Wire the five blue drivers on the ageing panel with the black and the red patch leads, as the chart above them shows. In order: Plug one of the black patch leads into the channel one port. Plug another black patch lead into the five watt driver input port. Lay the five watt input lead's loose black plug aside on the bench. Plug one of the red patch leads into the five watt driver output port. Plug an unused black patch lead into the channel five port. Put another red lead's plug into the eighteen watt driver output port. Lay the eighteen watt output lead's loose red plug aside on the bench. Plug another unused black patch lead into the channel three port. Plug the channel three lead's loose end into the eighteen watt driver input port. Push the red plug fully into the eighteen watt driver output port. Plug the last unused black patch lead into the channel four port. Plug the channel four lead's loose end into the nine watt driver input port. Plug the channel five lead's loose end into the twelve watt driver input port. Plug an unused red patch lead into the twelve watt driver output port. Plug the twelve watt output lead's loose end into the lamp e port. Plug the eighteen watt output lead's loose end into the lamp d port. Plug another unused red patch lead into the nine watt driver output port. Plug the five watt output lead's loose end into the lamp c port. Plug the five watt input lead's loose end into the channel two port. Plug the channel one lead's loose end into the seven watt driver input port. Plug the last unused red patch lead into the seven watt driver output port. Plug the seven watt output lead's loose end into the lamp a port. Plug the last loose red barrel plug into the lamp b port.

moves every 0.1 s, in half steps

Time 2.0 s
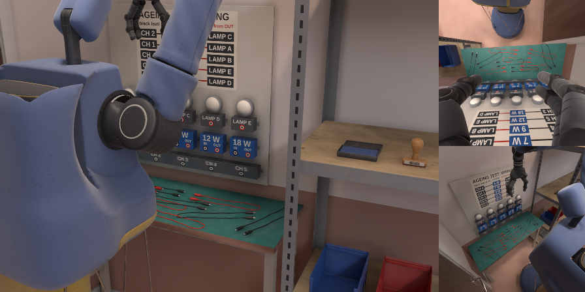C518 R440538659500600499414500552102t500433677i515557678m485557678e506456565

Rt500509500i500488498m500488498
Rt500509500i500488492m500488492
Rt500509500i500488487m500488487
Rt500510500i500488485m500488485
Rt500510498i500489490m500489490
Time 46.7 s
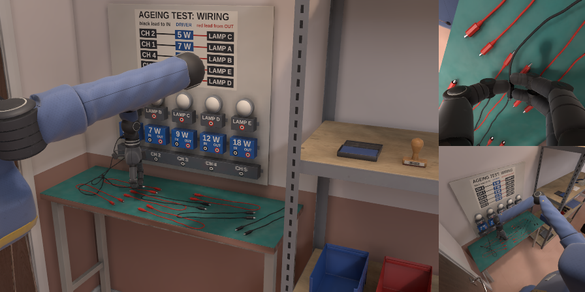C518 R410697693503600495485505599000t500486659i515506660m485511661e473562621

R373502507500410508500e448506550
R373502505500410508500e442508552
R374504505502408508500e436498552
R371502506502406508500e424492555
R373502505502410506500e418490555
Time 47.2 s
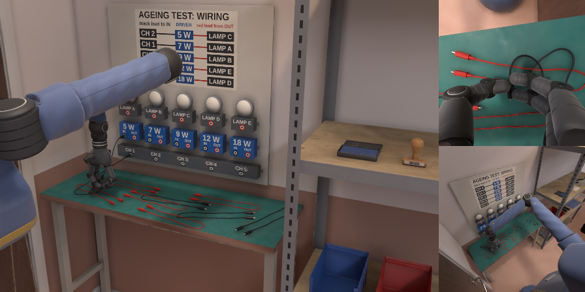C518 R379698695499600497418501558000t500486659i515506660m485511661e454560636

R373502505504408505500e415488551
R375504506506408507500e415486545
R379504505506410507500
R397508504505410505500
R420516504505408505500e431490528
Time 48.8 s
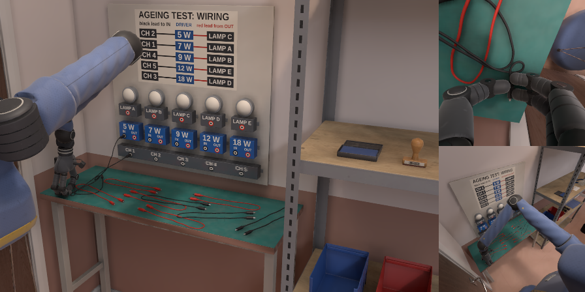C518 R339705697491600502475500403000t500486659i515506660m485511660e419548651

Rt500498499i500508499m500504498
Rt500491501i500516500m500511499
Rt500490502m500512500
Rt500491501i500511501
Rt500495500i500507501m500503501
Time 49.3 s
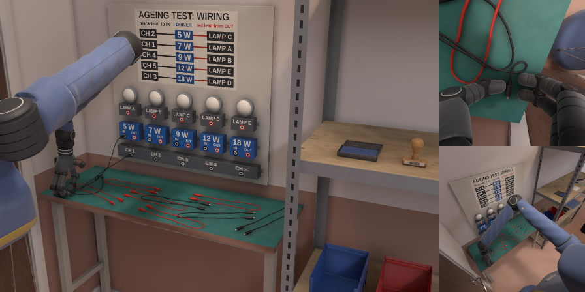C518 R339706697491600502474500403022t500477659i515520659m485522660e419548651

Ri500505501
R498498501t500501500i500504501
R498490499
R499478498
R506462498500508500500i500499500
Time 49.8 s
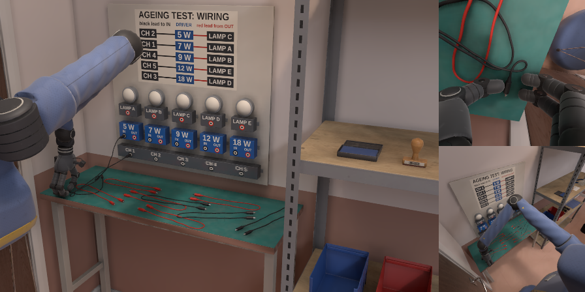C518 R339704697491600502474500403025t500476659i515525660m485523660e420547651

R516452499498522499500i500498500
R540454501496546499500e536482481
R563462501493570498500
R575474501491584498500i500499500
R583486499491592496500e570522474
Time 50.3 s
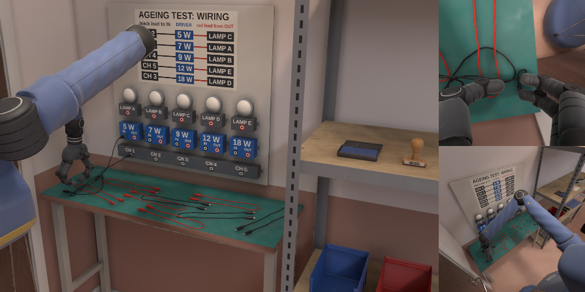C518 R353693697493600501430496428024t500476659i515523660m485523660e433544644

R587490500493596496500e565522473
R584488501495594495500e563524472
R583488499494594493500e562522470
R583490499494594493500e556524471
R584490501496594495500e554524470
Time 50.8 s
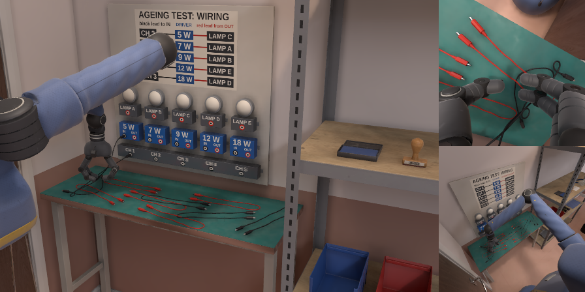C518 R378690697498600499401498513024t500476659i515523660m485523660e451549635

R584490501498594492500e550524471
R585488501498596492500e549522469
R584490501498594494500e546524470
R585490501500594492500e545522468
R583490499500594492500e541522470
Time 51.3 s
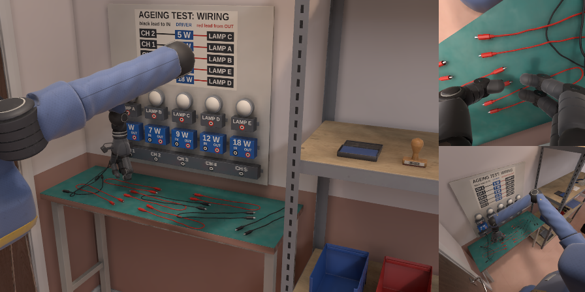C518 R402688697502600498451503587024t500476659i515523660m485523660e466554625

R582488502502594491500e537520471
R584488501502594491500e535518471
R579490500502590491500e534518472
R575490500504584491500e528518475
R554494499504562493500e520514482
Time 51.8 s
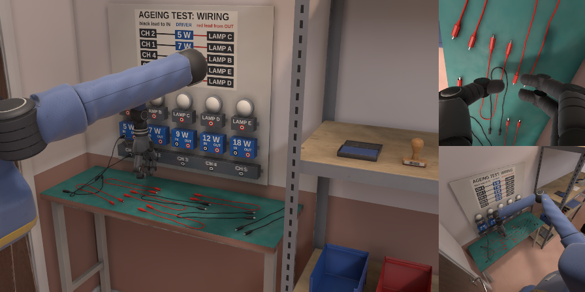C518 R424686698505600496528503596024t500476659i515523660m485523660e476559617

R535494500503540495500
R515494500501520498500
hold
hold
hold
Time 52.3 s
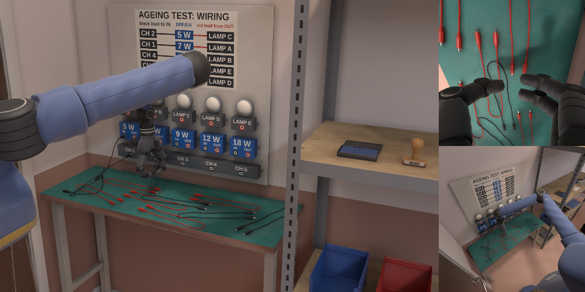C518 R431686698507600496553500585024t500476659i515523660m485523660e478560615

R494510502
R489524505501498498500t500502499i500498499m500498499
R482546509505496495500t500502500i500498500m500498500
R479564512507494496500t500503499i500497499m500497499e486538523
R479564508505496496500t500506497i500495498m500495498
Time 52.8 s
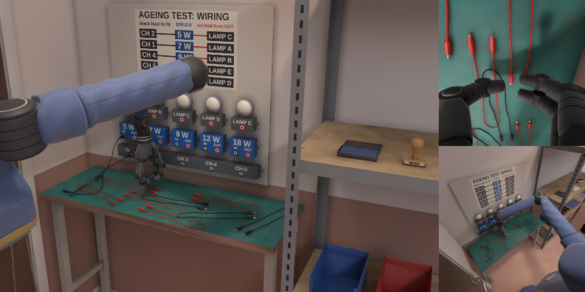C518 R428694699509600498551497586021t500478658i515521660m485521660e475565619

R485554504503498497500t500501500i500499500m500499500
R489538499t500498501i500501501m500501501
R493518496502498499500t500497502
R493504490
R489500484
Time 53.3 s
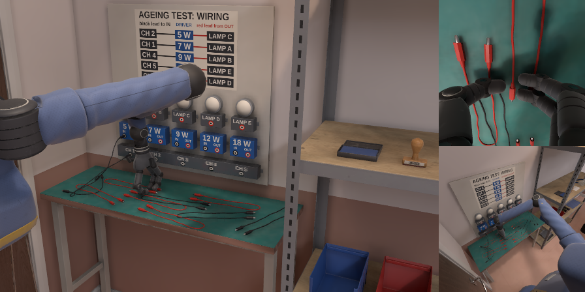C518 R426705700511599500549495587019t500478658i515520660m485520660e474571621

R489498484
R493498490
hold
R498498501t500499500
hold
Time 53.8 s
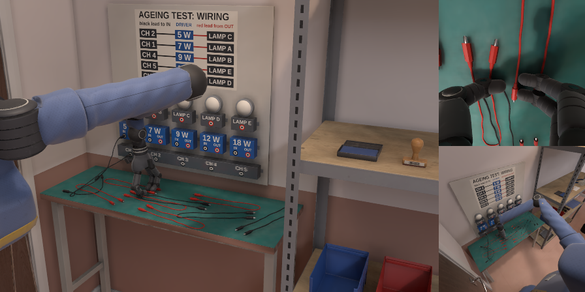C518 R424705698511599500549495587019t500478659i515520660m485520660e475571620

hold
hold
R505498503500502500500
R512498505499504502500
R510504506
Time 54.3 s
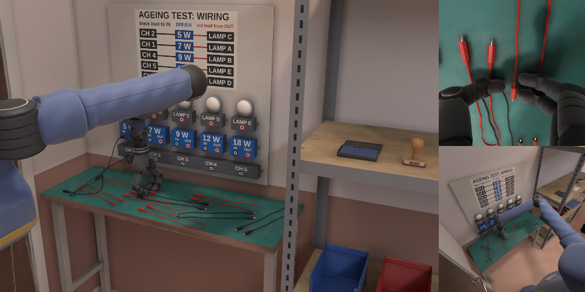C518 R426705698510600499550496586020t500478658i515520660m485520660e475572620

R505510503e499508502
Re499506502
Rt500506500i500495500m500497501
hold
Rt500501500i500495500m500497501
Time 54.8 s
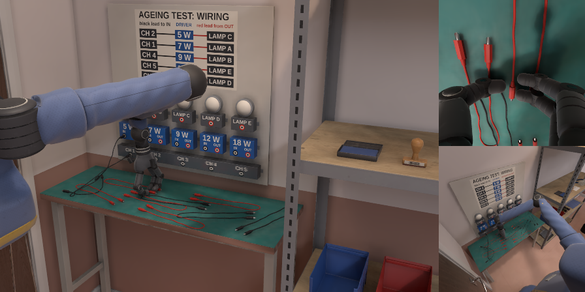C518 R426706699510600499551496586014t500480659i515517660m485516658e475572620

Ri500495500m500497502
Ri500495500m500497502
Ri500495500
R499508496i500495500m500497501
Ri500495500m500496501
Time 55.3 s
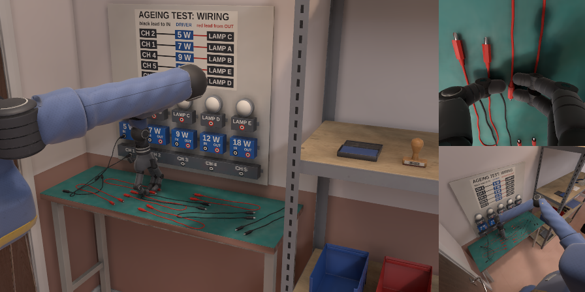C518 R427705699510599500551495586011t500478659i515510660m485513659e475571620

Ri500495500
Ri500495500m500501501
Rt500503500i500499500m500501501
Rt500506498i500498498m500499499
Rt500510496i500496497m500495499
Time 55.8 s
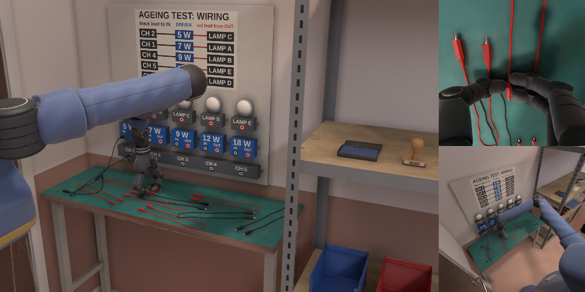C518 R427705699510599500551495586005t500480658i515505660m485510658e475571620

Rt500513494i500492495m500492497
Rt500512494i500492495m500491496
hold
R499504496i500492496m500490496
R499494496t500512494
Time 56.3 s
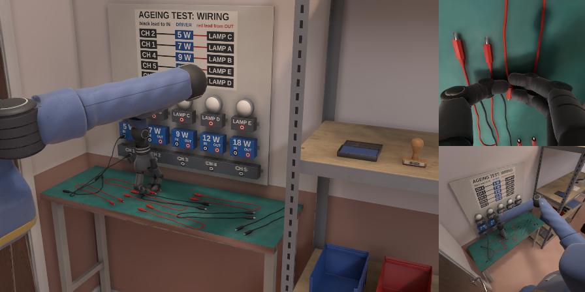C518 R427705699510599500551495586001t500483658i515503659m485510659e475571620

R499476496
R497454497
R495446497t500510495i500494497m500491496e502470493
R497458497t500509495e498478499
R498476499m500491496e498492501
